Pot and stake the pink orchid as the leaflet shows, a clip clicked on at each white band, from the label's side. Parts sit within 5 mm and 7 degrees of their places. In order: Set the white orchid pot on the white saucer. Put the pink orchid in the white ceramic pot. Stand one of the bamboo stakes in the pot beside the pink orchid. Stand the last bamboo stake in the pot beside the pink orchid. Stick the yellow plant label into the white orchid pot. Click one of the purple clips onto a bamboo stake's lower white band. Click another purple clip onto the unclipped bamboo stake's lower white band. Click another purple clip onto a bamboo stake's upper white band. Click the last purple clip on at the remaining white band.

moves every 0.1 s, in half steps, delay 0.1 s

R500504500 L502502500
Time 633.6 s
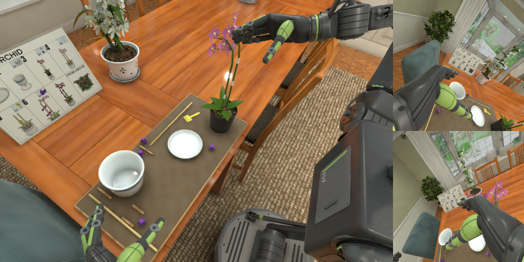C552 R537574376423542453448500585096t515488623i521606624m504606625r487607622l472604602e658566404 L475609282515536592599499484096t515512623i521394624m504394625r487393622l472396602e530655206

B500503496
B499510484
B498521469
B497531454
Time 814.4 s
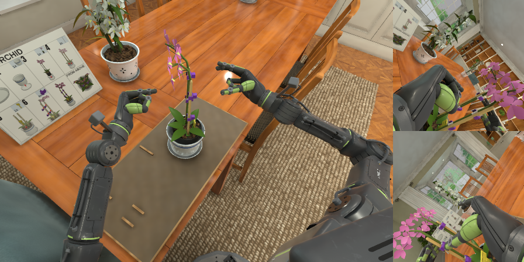C552 R527614390400494495495495600096t515489623i524605625m506603625r490540566l479539559e642641339 L475616374583493556556499417000t521456580i518453624m506456574r490460566l478462560e447650255

R492508491499500496500t500504501i500495501m500495500
R481518485499496492500i500494501
R468530477498492486500t499507501i500494500m500495500
R456542471496488478500t499505501i500498500m500499500
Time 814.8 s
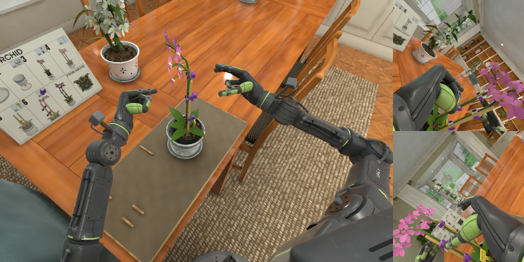C552 R525616389400497494494496600094t516491624i524601625m506601625r490540566l479539559e642640339 L476616374583493556556499417000t521456580i518453624m506456574r490460566l478462560e447650255

R457540473496488478500t500513502i500495501m500494500r500500498l500501498
R470528479498492486500t500504501i500498501m500498500r499500500l500501500
R483518485499496492500t500509501i500494501m500495500r500500498l500501499
Rt500497499i500501499m500499500r500500501l500500501
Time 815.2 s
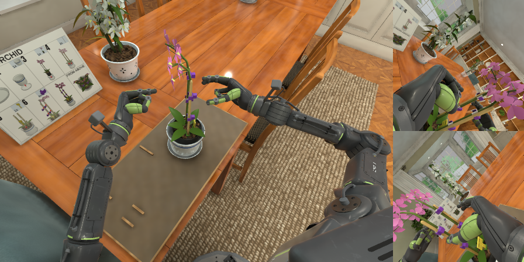C552 R517623385401509487487500599079t515502626i524595626m506596625r490540565l479539558e638637344 L475616374583493556556499417000t521456580i518453624m506456574r490460566l478462560e447650255

Rt500495499i500503499m500501500r500500501
hold
Rt500496499
hold
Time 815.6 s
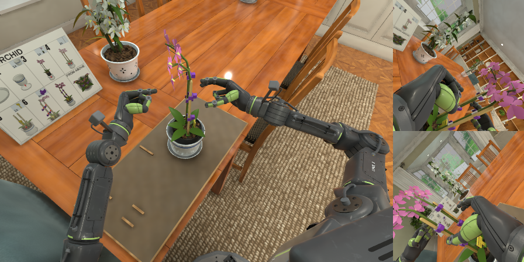C552 R517624384402510486486500599085t515497625i524597625m506597625r490540566l479539559e638637344 L475616374583493556556499417000t521456580i518453624m506456574r490460566l478462560e447650255

hold
hold
R483504495
R464508494500500498500
R450510491
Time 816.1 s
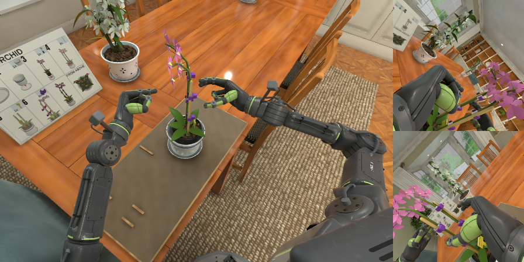C552 R514625384402510486486500599086t515496624i524597625m506597625r490540566l479539559e636638345 L476616374583493556556499417000t521456580i518453624m506456574r490460566l478462560e447650255

R445508489
R449506489
R457504489
R468504491
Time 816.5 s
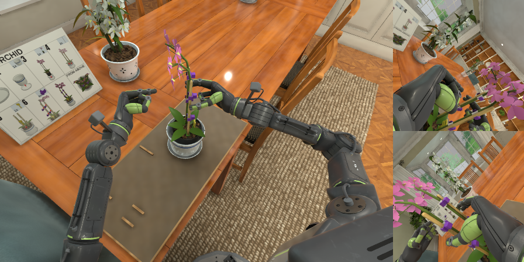C552 R503626383402511486486501599086t515496624i524597625m506597625r490540566l479539559e625645349 L475616374583493556556499417000t521456580i518453624m506456574r490460566l478462560e447650255

R474504492
R485504495
hold
hold
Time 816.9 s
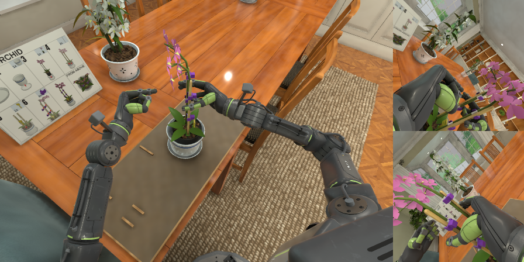C552 R499627382402511486486500599086t515496624i524597625m506597625r490540566l479539559e619649350 L475616374583493556556499417000t521456580i518453624m506456574r490460566l478462560e447650255

Rt500504500i500496500m500497500
Rt500505500i500495500m500495500
Rt500505500i500495500
Rt500505500i500495500m500495500
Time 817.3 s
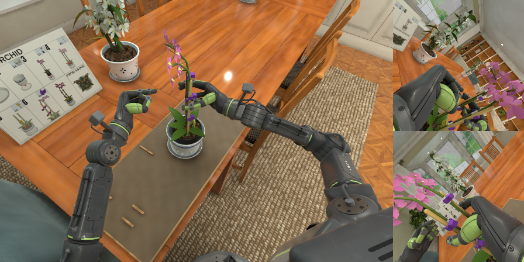C552 R499627382402512486486500599078t515500624i524593625m506593625r490540566l479539559e619649350 L475616374583493556556499417000t521456580i518453624m506456574r490460566l478462560e447650255

Rt500505500i500495500m500495500
Rt500505500i500495500m500495500
Rt500504500i500495500m500495500
Rt500504500i500495500m500495500
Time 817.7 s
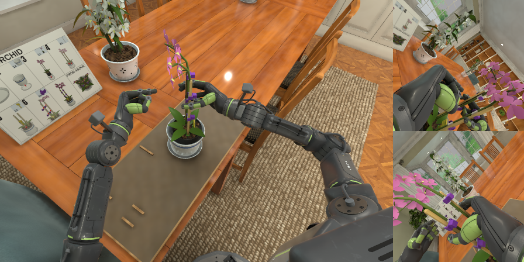C552 R499627382402512486486500599066t515506624i524587625m506587625r490540566l479539559e619649350 L475616374583493556556499417000t521456580i518453624m506456574r490460566l478462560e447650255

Rt500504500i500495500m500495500
Rt500504500i500495500m500495500
Rt500504500i500495500m500495500
Rt500504500i500495500m500495500
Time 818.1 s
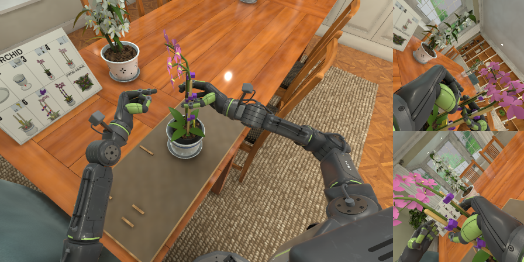C552 R499627382402512486486500599056t515511624i524581625m506581625r490540566l479539559e619649350 L475616374583493556556499417000t521456580i518453624m506456574r490460566l478462560e447650255

Rt500504500i500495500m500495500
Rt500504500i500501500m501495500
Rt500499500i500501500m501495500
Rm500495500
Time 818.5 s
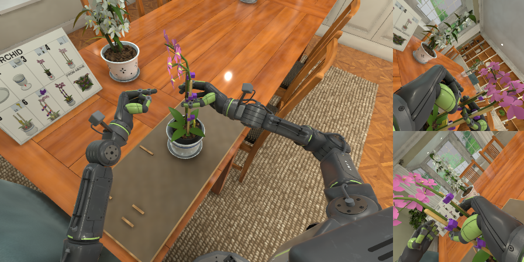C552 R499627382402512486486501599049t515513624i524580625m507574625r490540566l479539559e619649350 L475616374583493556556499417000t521456580i518453624m506456574r490460566l478462560e447650255

Rm500495500
Rt500506500i500498500m500499500
Rt501512499i500495499m500496498r500500498l500500498
Rt501519498i499491499m499493497r500500497l501500497
Rt501518497i499491499m499491497
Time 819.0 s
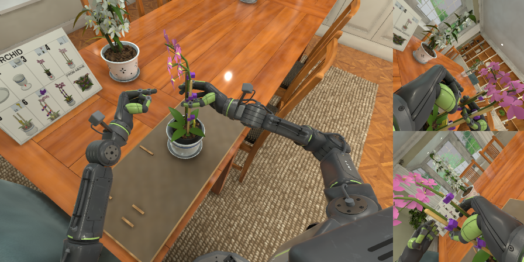C552 R499627382402512486486500599045t515515624i524578625m507572625r490540565l478539558e619649350 L475616374583493556556499417000t521456580i518453624m506456574r490460566l478462560e447650255

Rt501518497i499490499m500490497r500500497l501501498
Rr500500497l501500498
Rt500516498i499490499l500500498
Rr500500497l500500498
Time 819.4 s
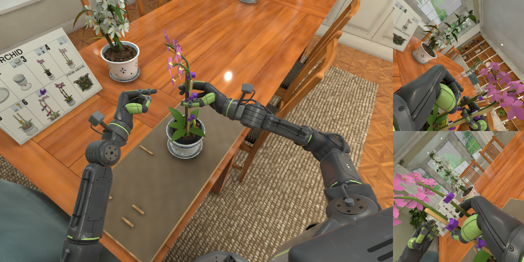C552 R498627382402511486486500599041t516518624i523578625m507571624r490540561l479540555e619649350 L475616374583493556556499417000t521456580i518453624m506456574r490460566l478462560e447650255

Rm499491498l500500498
Rr500501497l500501498
Rl500501498
Rr500501498
Rr500501498l500501499
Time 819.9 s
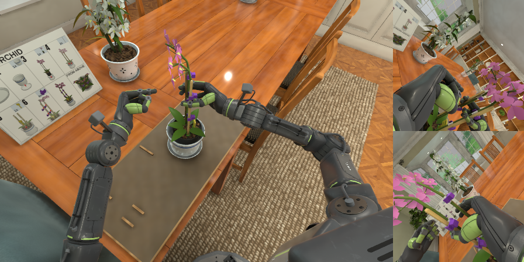C552 R498627382402511486486501599042t515518624i523578625m506571625r490541558l478541552e619649350 L475616374583493556556499417000t521456580i518453624m506456574r490460566l478462560e447650255

Rr500501499l500501499
Ri500490499r500501499
Rr500502499
hold
Ri499490499
hold
hold
hold
hold
hold
hold
Rm500491498
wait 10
R500494498
R498488498
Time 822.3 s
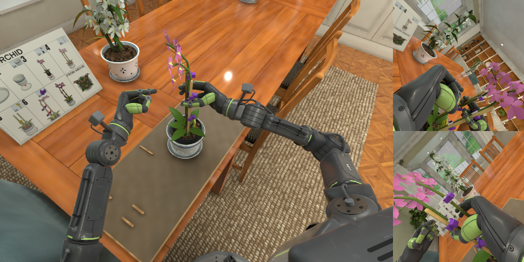C552 R498627382402511486486501599042t515517624i524577625m507571625r490543556l478542551e619649350 L475616374583493556556499417000t521456580i518453624m506456574r490460566l478462560e447650255

R493484495500500498500
R488482492502500498500
R484484491503500495500
R484488491t503516498
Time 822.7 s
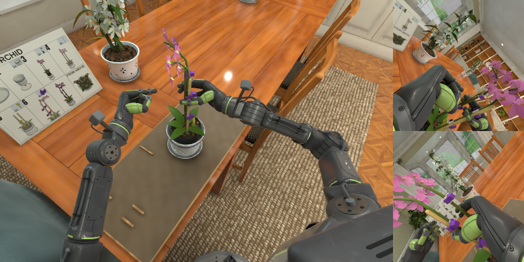C552 R497625382402513486486502599042t513518624i523577625m506571625r490543556l478542551e617648351 L475616374583493556556499417000t521456580i518453624m506456574r490460566l478462560e447650255

R491492494502500498500t504516498
hold
hold
hold
